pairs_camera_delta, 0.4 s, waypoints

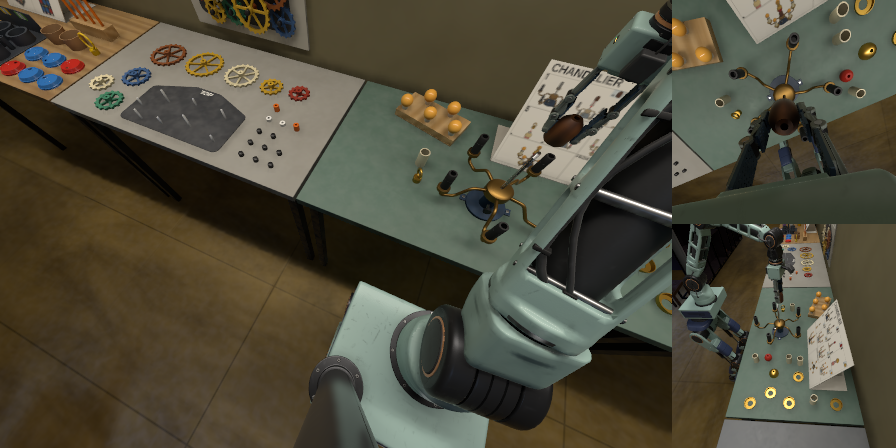R 487 -204 520, -1 44 90, 81 53 -25, 46. Base. Camera 682, 0 -44 -90

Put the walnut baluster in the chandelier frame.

position x=-13 y=+23 z=+23 rotation rx=+0.0 ry=+0.0 rz=+0.0 grip=-6 | base forward=+0 left=+0 turn_left=+0.0
